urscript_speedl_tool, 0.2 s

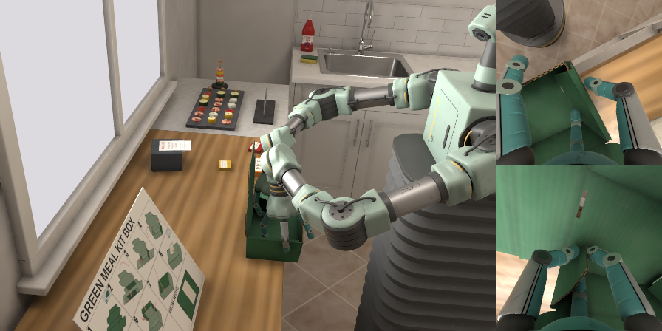R 98 869 1278, -3 100 -1, -28 -2 -96, 0, tips 0 -8 145, 3 5 145, -6 4 145. L 140 829 1077, 14 97 -19, -3 -19 -98, 92, tips 0 17 146, 72 -44 146, -49 -37 148. Base. Camera 1765, 2 48 88, 100 -5 0

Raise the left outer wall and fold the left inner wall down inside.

speedl(in_tool([0.000, 0.000, 0.000, 0.00, 0.00, 0.00]), a=5) # right
rq_move(208) # right
set_thumb([0.000, 0.000, 0.000]) # right
set_index([0.000, 0.000, 0.000]) # right
set_middle([0.000, 0.000, 0.000]) # right
speedl(in_tool([-0.020, -0.026, 0.057, -0.18, -0.04, -0.07]), a=5) # left
rq_move(89) # left
set_thumb([0.000, 0.000, 0.000]) # left
set_index([0.000, 0.000, 0.000]) # left
set_middle([0.000, 0.000, 0.000]) # left
set_base([0.000, 0.000, 0.00])
